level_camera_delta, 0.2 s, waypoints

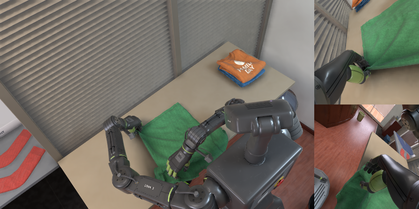R -36 1235 543, -1 100 -1, -82 -1 -57, 33, tips 15 23 124, 21 71 125, 4 71 125, -12 72 122, -27 73 109. L -253 1268 793, -1 100 1, -64 0 -77, 0, tips 17 -44 121, 21 -59 125, 4 -59 124, -13 -54 122, -28 -57 109. Base. Camera 1290, -9 79 60, 99 12 0

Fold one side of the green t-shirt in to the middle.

R507508504500500500500t500500500i500500500m500500500r500500500l500500500 L500500500t502481491i499515494m500506498r500500500l500500500 B500500500
